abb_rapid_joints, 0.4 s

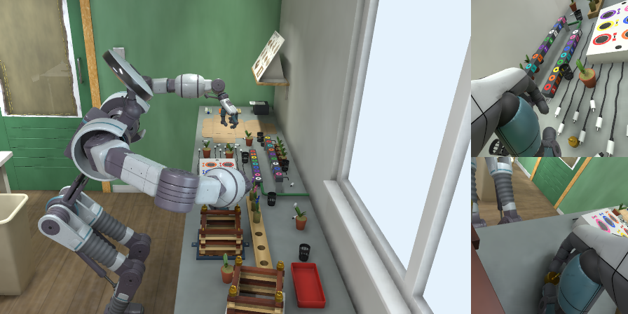R joints 136 53 -122 119 126 -52 -77, 527 -135 -1, 0 0 -100, -52 86 0, 10, tips 24 35 133, 26 77 135, 9 54 92. L joints 111 95 -78 94 120 -65 -52, 589 638 130, 0 -1 -100, -71 70 -1, 14, tips 24 -34 133, 26 -83 135, 9 -54 93. Torso joints 338. Base. Camera 507 -1596 976, 5 91 -42, 100 -4 3
T_ROB_R: MoveAbsJ [136.1,52.9,-121.8,118.9,125.9,-52.3,-77.2], vmax, fine, tool0;
T_ROB_R: g_MoveTo 9.8;
T_ROB_R: Set_thumb [24.4,35.2,133.1];
T_ROB_R: Set_index [26.4,76.7,135.0];
T_ROB_R: Set_middle [8.8,54.1,92.2];
T_ROB_L: MoveAbsJ [111.1,95.5,-77.8,94.2,120.1,-64.9,-52.1], vmax, fine, tool0;
T_ROB_L: g_MoveTo 14.2;
T_ROB_L: Set_thumb [24.0,-33.9,132.9];
T_ROB_L: Set_index [25.8,-82.9,135.2];
T_ROB_L: Set_middle [8.5,-54.1,92.6];
Set_torso [338.0];
Set_base [0.0,0.0,0.0];

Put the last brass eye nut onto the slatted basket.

T_ROB_R: MoveAbsJ [136.3,53.0,-121.7,119.1,125.9,-52.4,-76.9], vmax, fine, tool0;
T_ROB_R: g_MoveTo 0.0;
T_ROB_R: Set_thumb [24.5,42.2,131.5];
T_ROB_R: Set_index [27.5,71.3,133.2];
T_ROB_R: Set_middle [8.8,53.3,85.2];
T_ROB_L: g_MoveTo 14.4;
T_ROB_L: Set_thumb [24.1,-33.3,133.8];
T_ROB_L: Set_index [25.8,-82.8,135.3];
T_ROB_L: Set_middle [8.5,-54.1,92.8];
Set_base [-0.1,0.1,0.0];
